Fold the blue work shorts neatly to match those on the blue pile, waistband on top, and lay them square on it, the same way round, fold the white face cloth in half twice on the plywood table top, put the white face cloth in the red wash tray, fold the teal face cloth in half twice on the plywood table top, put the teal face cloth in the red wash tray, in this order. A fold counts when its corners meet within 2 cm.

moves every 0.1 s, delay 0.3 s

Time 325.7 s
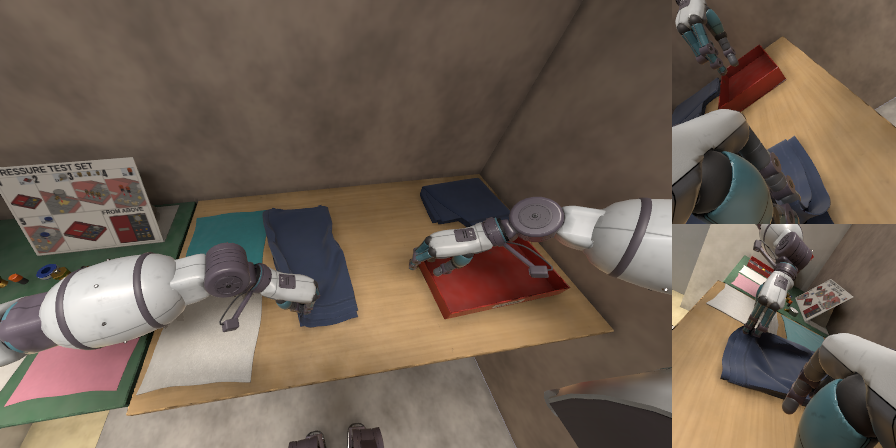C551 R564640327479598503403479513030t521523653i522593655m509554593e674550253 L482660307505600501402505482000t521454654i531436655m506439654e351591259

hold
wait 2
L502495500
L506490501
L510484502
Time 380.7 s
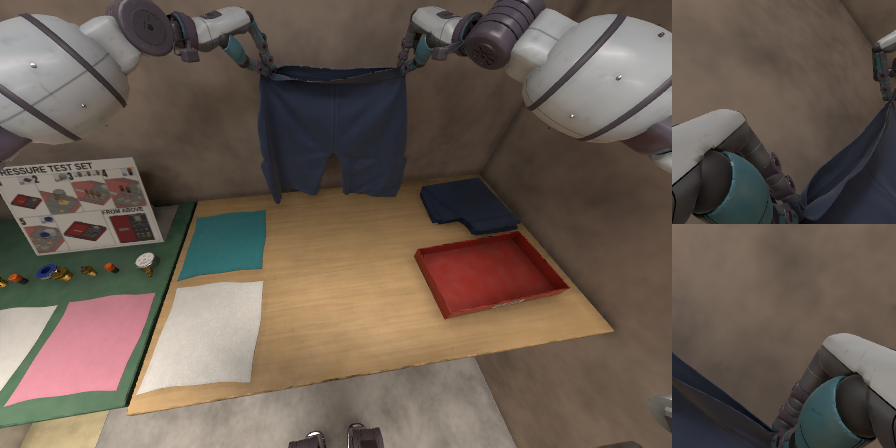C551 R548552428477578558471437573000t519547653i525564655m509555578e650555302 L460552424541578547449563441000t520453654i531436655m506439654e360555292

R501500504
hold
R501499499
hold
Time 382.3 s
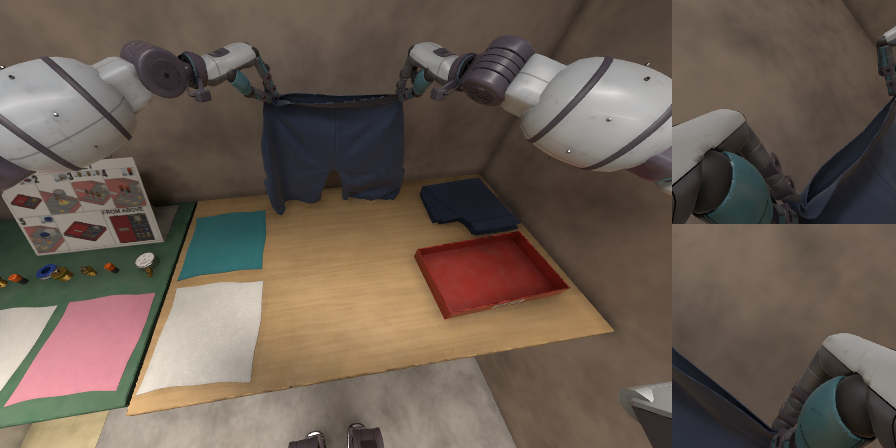C551 R548567419476579557468438572000t519547653i525564655m509555578e655559296 L460567416539578548450562440000t520453654i531436655m506439654e356559286

R503522476497496498500 L501523476497502503500e492504486
R503521476497496498500 L500520476497502502500e492502486
R502523476496496499500 L500523476497502502500e492503486
R502522476496496499500 L500524476497502503500
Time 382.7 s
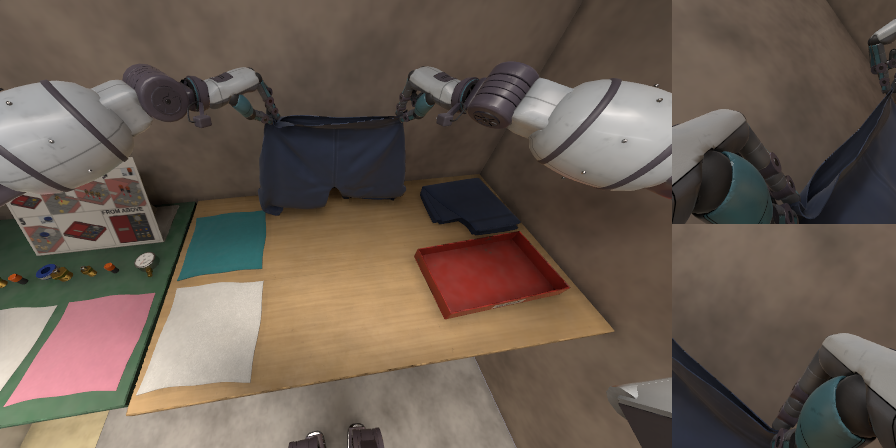C551 R549577409475581552463442572000t519547653i525564655m509555578e659559289 L460577406538581544446558439000t520453654i531436655m506439654e352560280

R502521477497496498500 L501521476498502503500
R502523476497496498500 L501522476497502503500
R502523476497496498500 L500523476
R502522476497496498500 L501522476497502502500
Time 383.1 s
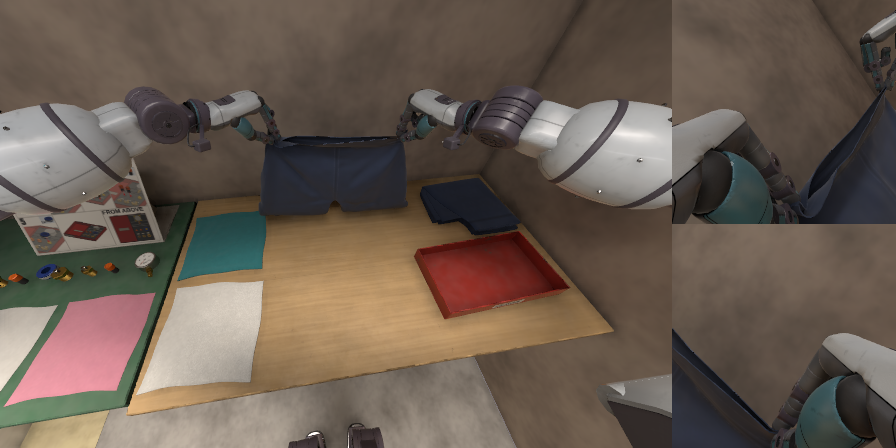C551 R549586399474584547458446573000t519547653i525564655m509555578e663559282 L461586396537584541443555439000t520453654i531436655m506438655e349562275

R502522476497495498500 L501523476497502503500
R503521477496495498500 L501522476497502503500
R503522477496496499500 L502522476497502503500
R502522477497496499500 L501522476
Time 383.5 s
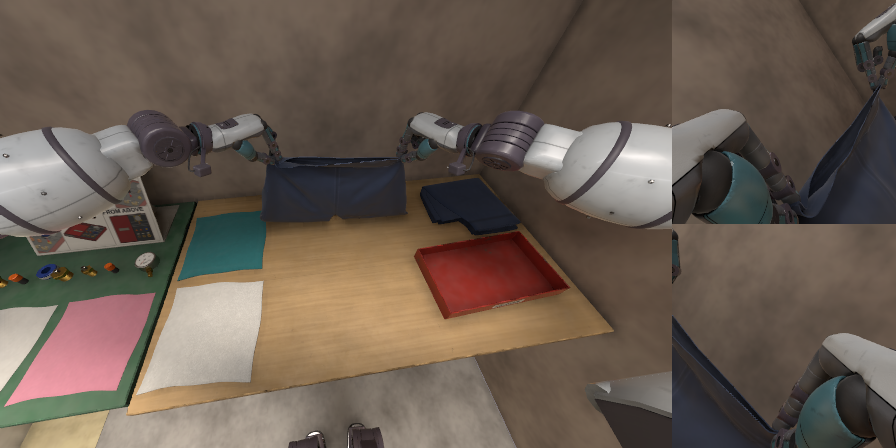C551 R550596389473586543452450572000t519547653i525564655m509555578e666558276 L461596386535586537440551438000t520453654i531436655m506438655e347564269

R502522477498496498500 L501522476498502502500e494501487
R502521477498497498500 L501523475498502502500e495501488
R502522477497497498500 L501522476498502502500e495502488
R503523477497496498500 L501522476e496504487
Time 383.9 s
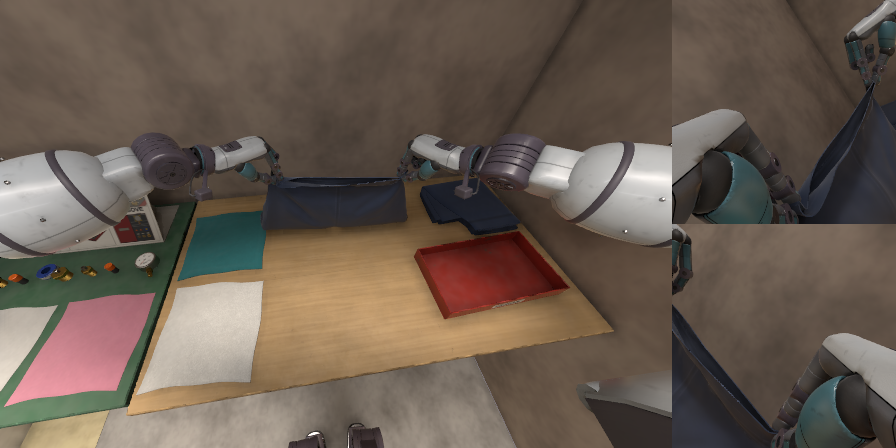C551 R550605379472589537447454571000t519547653i525564655m509555578e668557270 L462606376533588534437547438000t520453654i531436655m506438655e345566264

R503522477498496498500 L502522476499502501500
R502521477498496498500 L502522475498502502500
R503523477497497498500 L501523475
R503522478497497498500 L501522476499502502500
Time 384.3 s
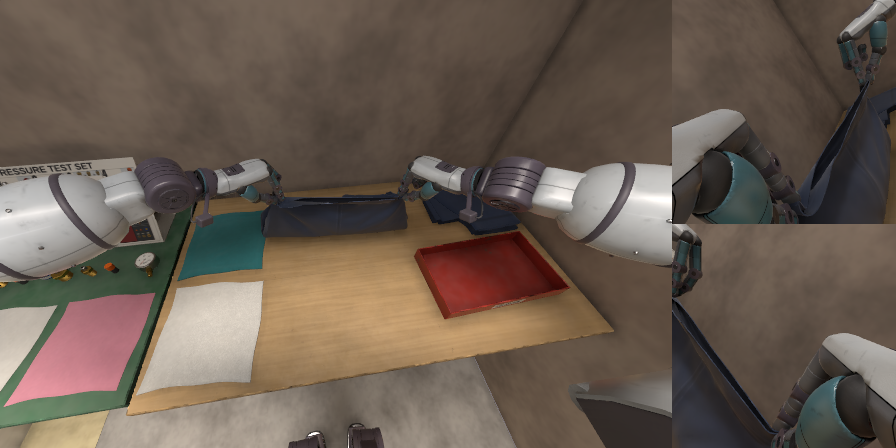C551 R551614370473590534442457569000t519547653i525564655m509555578e670556265 L463615366533589531435545439000t520453654i531436655m506438655e343568259

R502522477498496498500 L501523476499502502500
R502522477498496498500 L501522476498502502500
R502522477498496498500 L502522475
R502522477497496498500 L502523476499502501500
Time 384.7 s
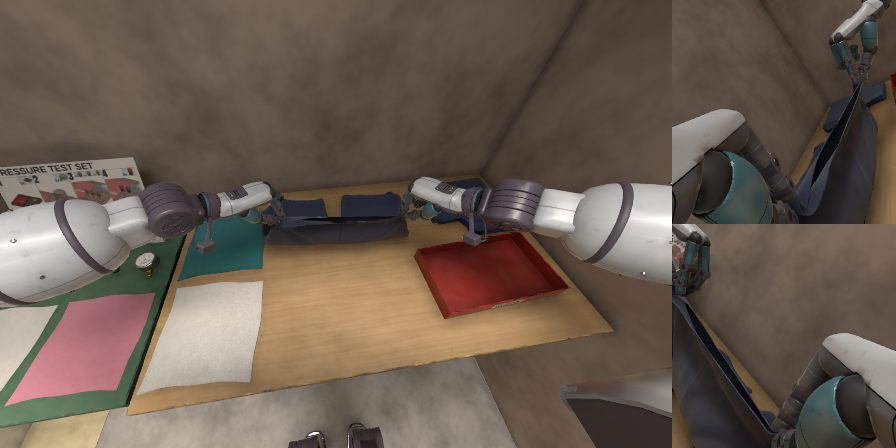C551 R552624360474592529438461568000t518547653i525564655m509555578e672555261 L464624356532590529432543441000t520453654i531436655m506438655e341570254

R503522477497496498500 L502523476499502501500
R502523476497496498500 L501523476499502501500
R502523476498496497500 L501523476499502501500
R502523476498496497500 L501523476499502501500
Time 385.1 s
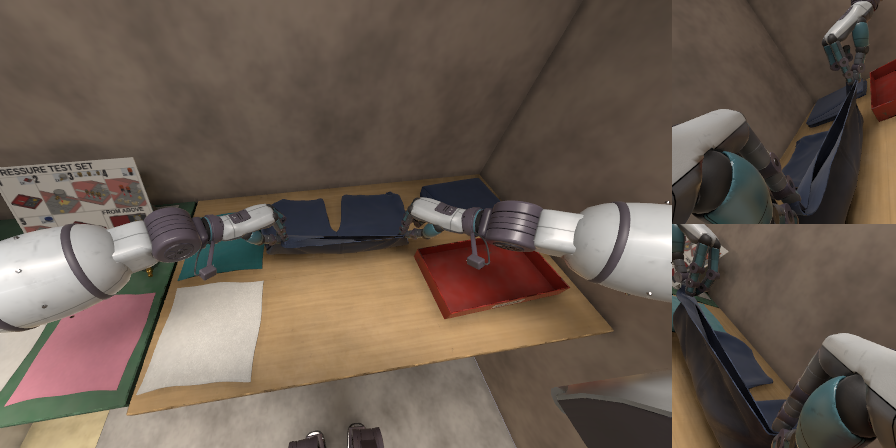C551 R553633351475593525433465565000t518547653i525563655m509555578e672555258 L465634346531591526430541442000t520453654i531436655m506438655e341573249

R503522476498496498500 L502523476499502501500
R503523476498497498500 L502523476500503501500
R503523476497497497500 L502523476500503501500
R502522476497496497500 L501523476499502501500
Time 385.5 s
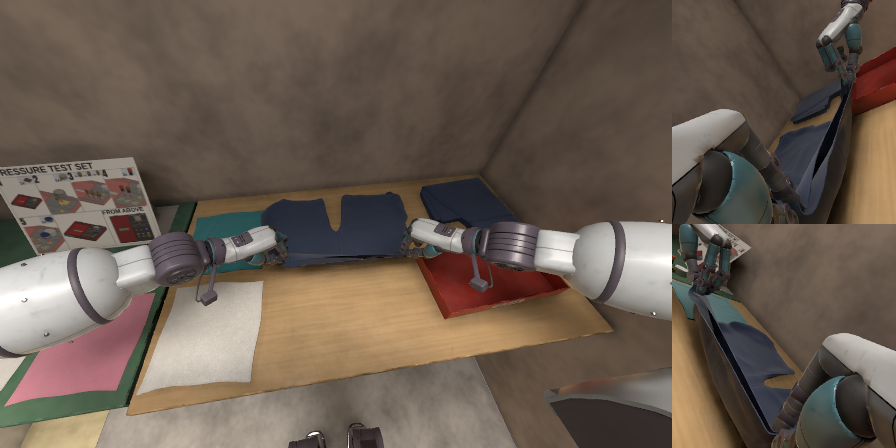C551 R554643341477595521428469562000t518547653i525564655m509555578e673555256 L466643336531592525428540443000t520453654i531436655m506438655e340576244

R502522476498496498500 L501523475499502501500
R502522475498496498500 L501522475499502501500
R502522474497496497500 L502522475499502501500
R502521475497497497500 L502522475499503501500
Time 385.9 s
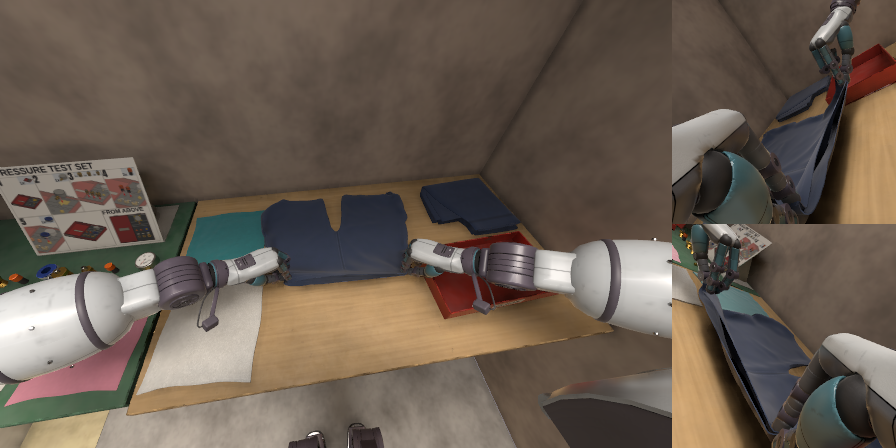C551 R555652331479596517424473560000t518547653i525564655m509555578e673555254 L467653326531592523425539446000t520453654i531436655m506438655e340579239

R501521475497497497500 L501521475500503501500
R501519476498497496500 L500519477500503501500
R501517478498498496500 L501518478500503500500
R501513483498499497500 L501513483500502500500
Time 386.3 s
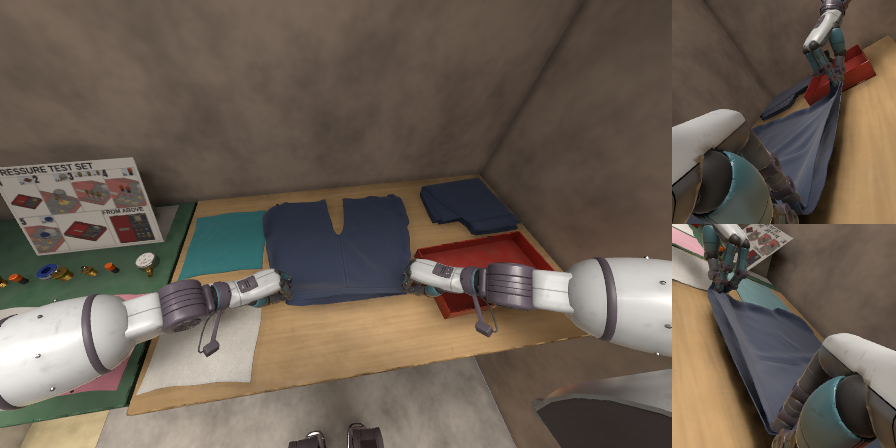C551 R556661320482597513421477557000t518547653i525564655m509555578e673556253 L468662316531593522423538449000t520453654i531436655m506438655e340582234

R502510488498499498500 L500510487
R501505493 L500505493499501501500
hold
hold
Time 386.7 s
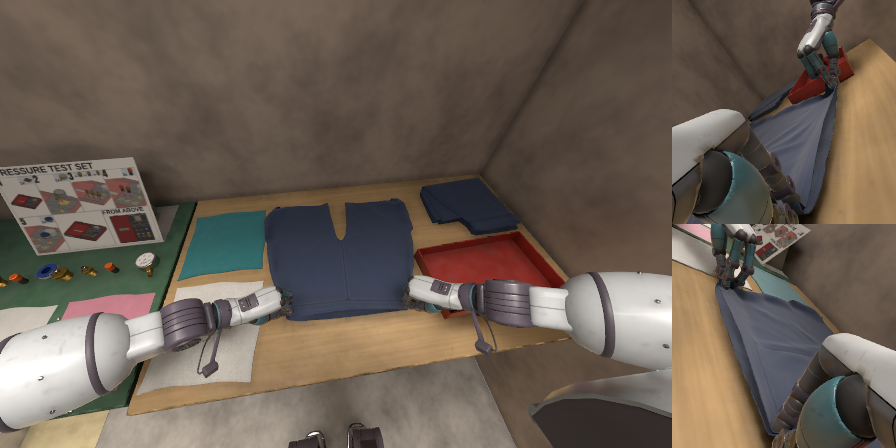C551 R556668312486598511419482555000t518547653i525564655m509555578e673558253 L469669308532592521422538451000t520453654i531436655m506438655e340584230

L499500499500500500500
hold
hold
R500501500 L500500500
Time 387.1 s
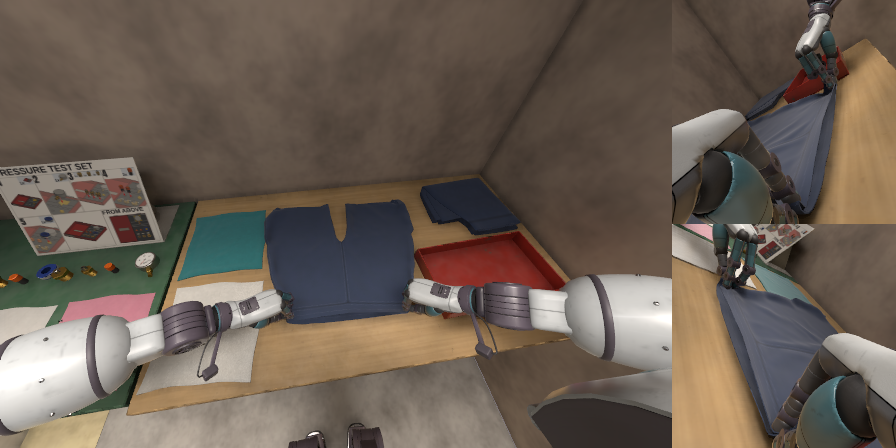C551 R556669311486599510418483555000t518547653i525563655m509555578e673559253 L469670306532593520421537452000t520453654i531436655m506438655e340584230

R499503500e499500505 L501502500
hold
hold
R500500499
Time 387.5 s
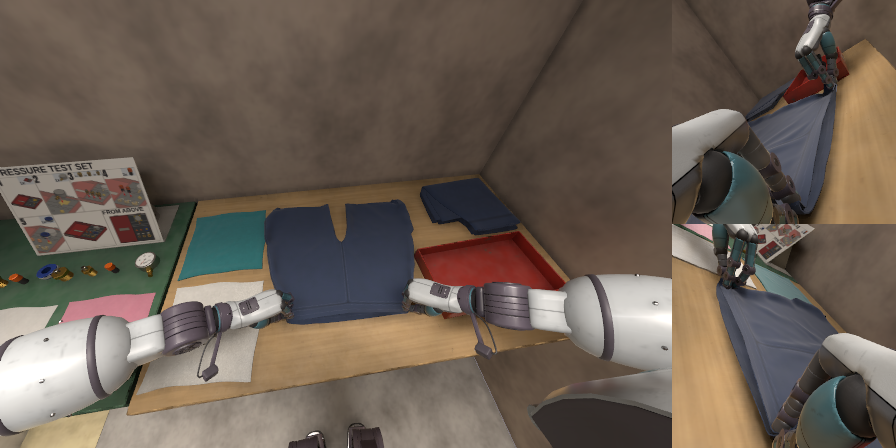C551 R556669311486599510418483555000t517547653i525563655m509555578e673559253 L469670306532593520421538452000t520453654i531436655m506438655e340584230

hold
hold
L500501500t505469487i497521491m501509495
Lt503486494i498506497m500496498
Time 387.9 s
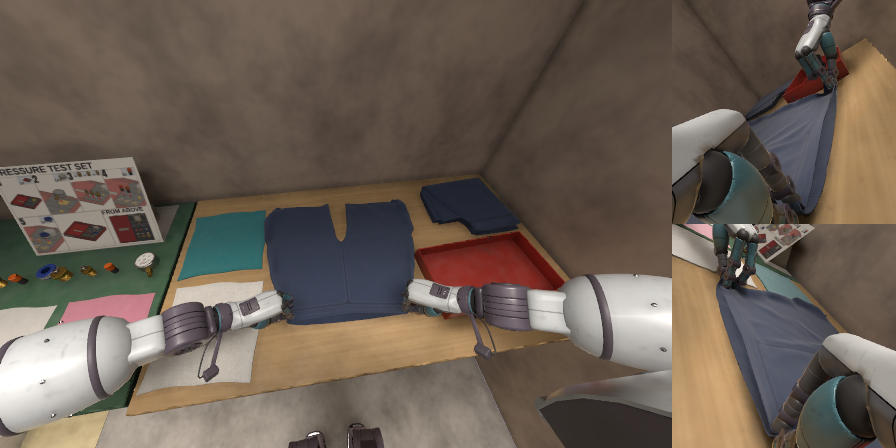C551 R556669311486599510418483555000t517547653i525563655m509555578e673558254 L469670306532593520421538452000t520453654i531436655m506438655e340585230

Lt501510499i499483501m499479501
Lt501521499i499475499m499475500
Lt502525500i499475498m500479500
Lt500515501i499485499m500489500
Lt500509501i500495500
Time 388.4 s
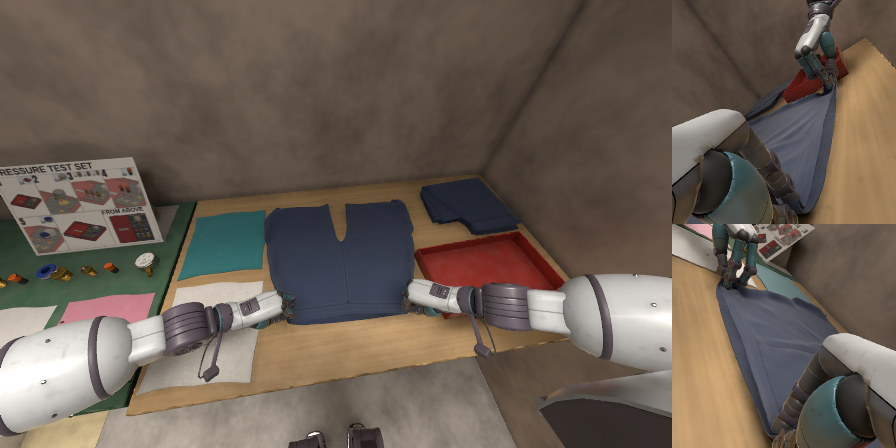C551 R556669311486599510418483555000t517547653i525563655m509555578e673558254 L469670306532593520421538452000t520453652i530433655m506431654e340585230

Lt500508501
Li500501500
Lt500508501
Lt500509502
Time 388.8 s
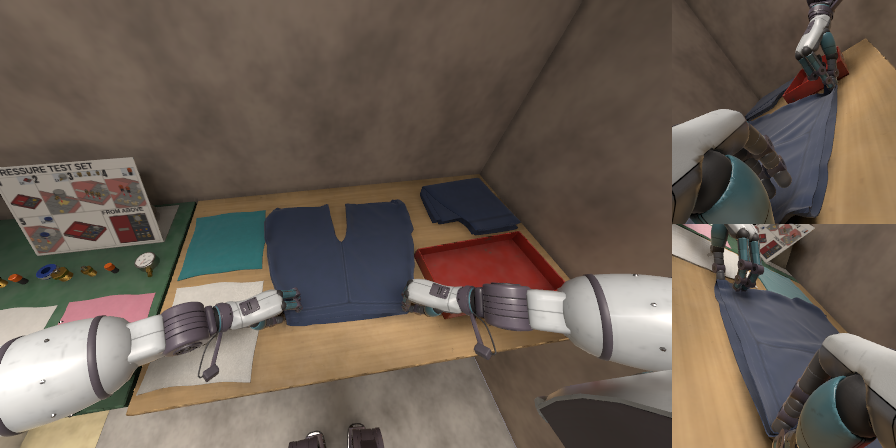C551 R556669311486599510418483555000t517547653i525563655m509555578e673558254 L469670306532593520421538452041t522471652i530409654m506410655e340585230

Lt499510502
hold
Lt500510501
Lt500511501
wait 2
L494496499499500500500t500514501i500498500m500497500
L490487498499500501500t500519500i500494500m500494500
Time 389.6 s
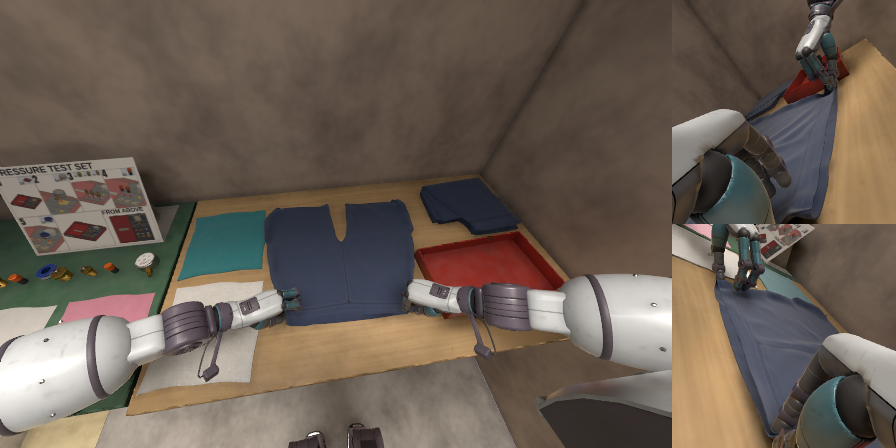C551 R556669311486599510418483555000t517547653i525563655m509555578e673559254 L469669306532593520421537452042t522472653i530409654m506410655e340585230

L490477500499500502500t500516500i500495500
L493472501498500503500t500499500
L501468507497501504500t500492500e496479513
L510466515496501505500t500491500e500488523
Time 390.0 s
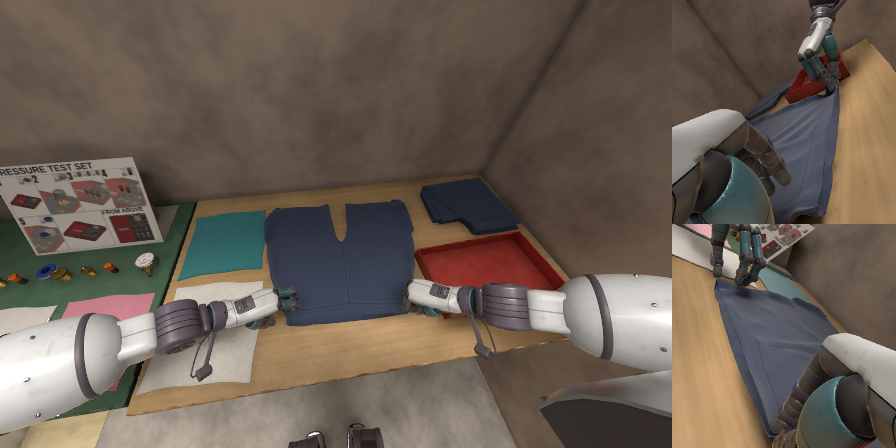C551 R556669311486599510418483555000t517547653i525563655m509555578e673558254 L467666306531593519421536451061t521487654i530406655m505406655e339581230

L519465525496501505500t500495499e506499534
L524467531496500505500e511506543
L528470537497500505500t500499500
L530473540497501505500
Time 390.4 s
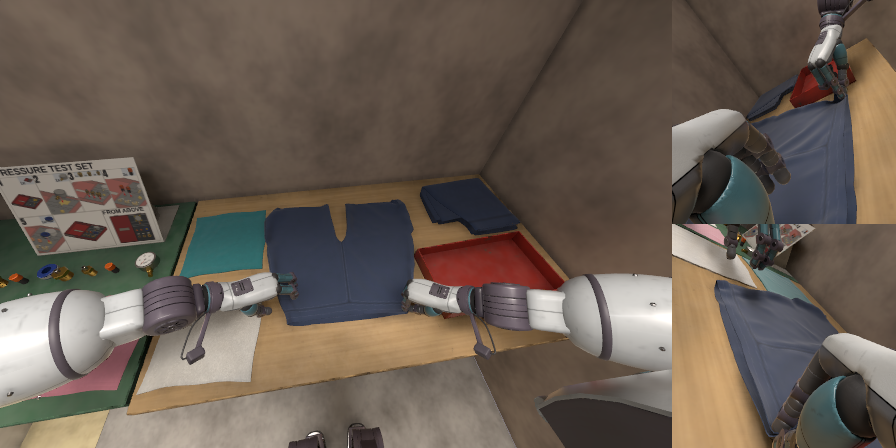C551 R556669311486599510418483555000t517547653i525563655m509555578e673559254 L468653310525596515418529450058t522482654i530404654m505404655e337574235

L531478541497501505500
L531483542497500505500
L530491539498500504500
L529495537499501503500
